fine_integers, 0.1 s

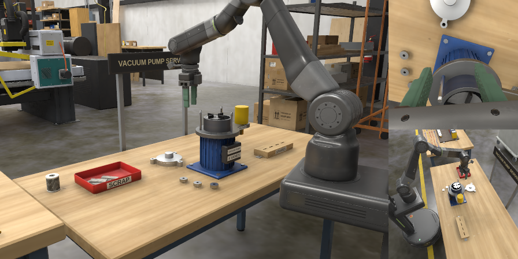R 629 -149 264, -1 0 -100, 11 -99 0, 56. Base. Camera -97 1036 514, 50 -83 -25, -86 -51 0
62909,-14882,26420,-31349,-1727,94,5571,0,0,0

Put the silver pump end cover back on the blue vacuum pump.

67190,-14336,23625,-31089,-4459,-8,5571,-8,-16,-1
